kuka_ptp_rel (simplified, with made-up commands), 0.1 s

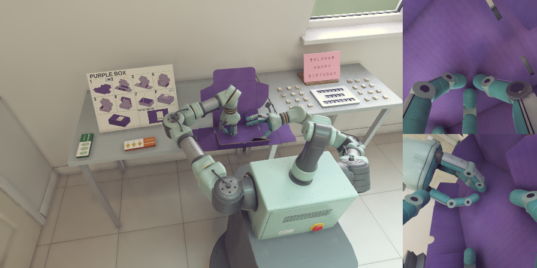R joints 50 40 -50 105 -80 57 -66, 482 -17 850, 4 97 -24, -1 -24 -97, 109, tips 0 -63 147, 55 31 147, -54 31 147. L joints 91 26 -84 99 -126 113 115, 500 81 818, 3 -6 -100, 19 98 -5, 11, tips 0 14 146, 12 -7 147, -12 -7 147. Torso joints 186. Base. Camera -358 354 1724, 69 -10 -72, -16 -99 -2

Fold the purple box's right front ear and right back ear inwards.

R: PTP_REL {A1 0.00, A2 0.03, A3 0.01, A4 0.18, A5 -0.09, A6 -0.08, A7 0.21}
R: GRIP(110.8)
L: GRIP(18.7)
